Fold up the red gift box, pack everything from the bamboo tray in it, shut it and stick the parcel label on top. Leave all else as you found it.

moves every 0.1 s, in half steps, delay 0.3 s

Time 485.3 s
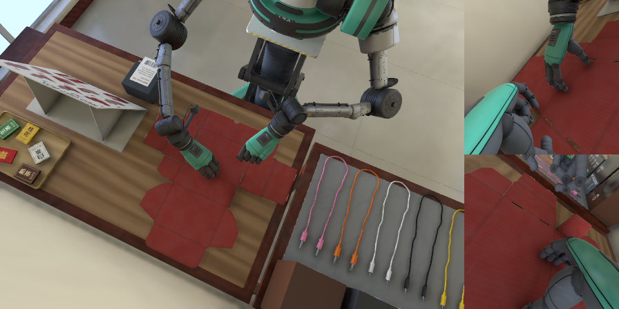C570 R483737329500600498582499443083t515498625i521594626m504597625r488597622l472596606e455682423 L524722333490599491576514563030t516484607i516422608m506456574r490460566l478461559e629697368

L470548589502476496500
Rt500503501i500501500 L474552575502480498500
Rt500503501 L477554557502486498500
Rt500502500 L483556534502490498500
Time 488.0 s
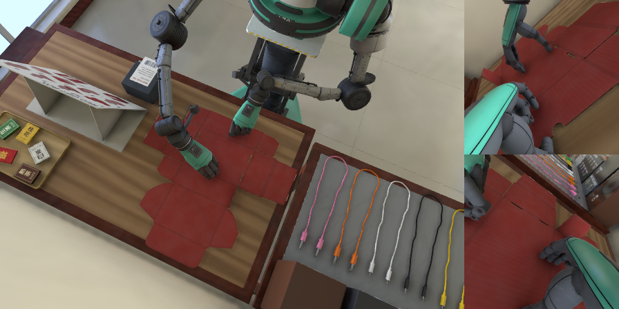C570 R484737329501600498582498443083t515496624i521593626m504596625r488597622l472596606e455682423 L515743363493599490554512584031t517486608i516422608m506456574r490460566l478461559e616713385

L485438466484500510500t498496498
L481434454478500515500
L479446451476500515500t499500500
L483464442480498513500t500502501e499488478
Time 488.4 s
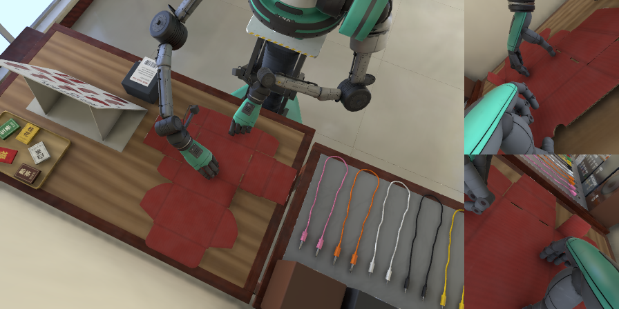C570 R484737328501600498582498443084t515496624i521594626m504596625r488597622l472596606e455682423 L515738362492599488554515583031t517485608i516422608m506456574r490460566l478461559e615712384

L486482432484496510500e499488478
L496498424490492506500e504488482
L506514422494490504500e508490486
L514522422498488502500
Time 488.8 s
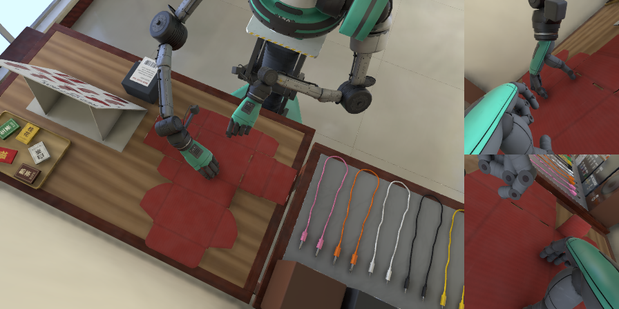C570 R484737328501600498582498443084t516496624i521595626m504596625r488597622l472596606e455682423 L511727354484595474552530580028t515483606i516422608m506456574r490460566l478461559e614710380

L520530423500486500500
L518534428500488500500
L514536436500490500500
L507526460
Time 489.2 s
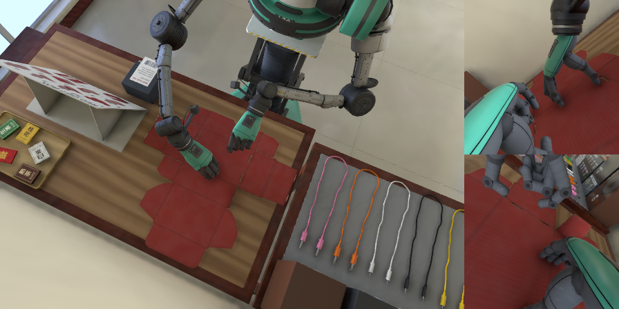C570 R484737328501600498582498443085t516495624i521595626m504596625r488597622l472596606e455682423 L511727340482593467546538581030t516484607i516422608m506456574r490460566l478461559e615708377

L502512482
hold
hold
hold
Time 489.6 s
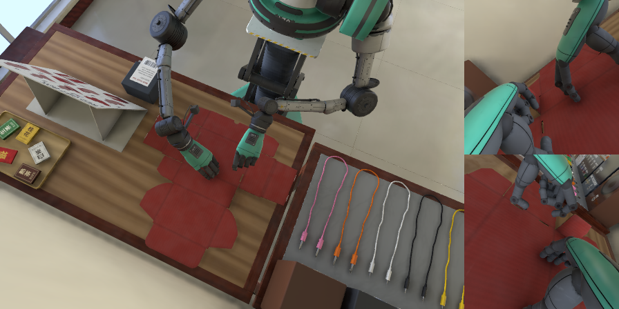C570 R484737328501600498582498443085t516495624i521595626m504596625r488597622l472596606e455682423 L515733326484593466539537584030t516484607i516422608m506456574r490460566l478461559e616707376

hold
L498504496
L498506494
hold
L498502494
hold
L498502496
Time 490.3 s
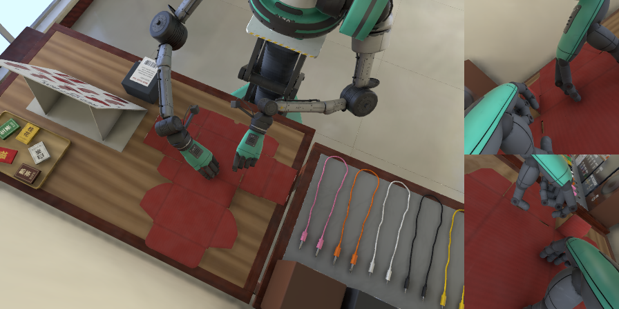C570 R484737328501600498582498443085t516496624i521595626m504596625r488597622l472596606e455682423 L515733326484593466539538584030t516484607i516422608m506456574r490460566l478461559e616707376

L498504500
L503500532508504496500
L506494572520508489500e506502504
L509494600524512487500e506504508
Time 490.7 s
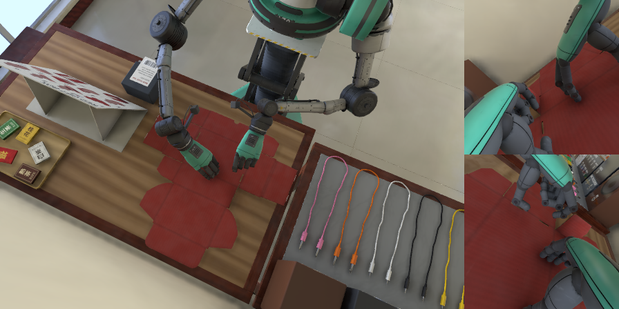C570 R484737328501600498582498443085t516496624i521595626m504596625r488597622l472596606e455682423 L515733325484593466539538584030t516484607i516422608m506456574r490460566l478461559e616707376

L509500608524512487500e502508514
L509512608522512487500e503514522
L507520600520510489500e499516526
L504532586516508492500e501514526
